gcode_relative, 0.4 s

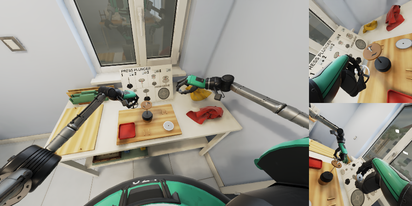R 516 -231 1041, 31 48 -82, 43 70 57, 17, tips 15 30 124, 24 62 125, 6 62 125, -11 43 56, -22 42 51. L 553 57 920, 5 -5 -100, -66 75 -7, 6, tips 18 -32 106, 18 -61 108, 6 -45 62, -10 -42 56, -22 -42 51. Base. Head -9 47. Camera 88 -12 1436, 66 -10 -74, -15 -99 0

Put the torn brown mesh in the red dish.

T1 G91 G1 X0.0 Y0.0 Z0.0 A0.0 B0.0 C0.0 S2.4
T2 G91 G1 X19.0 Y6.0 Z-83.0 A0.0 B-0.1 C-0.7 S0.0
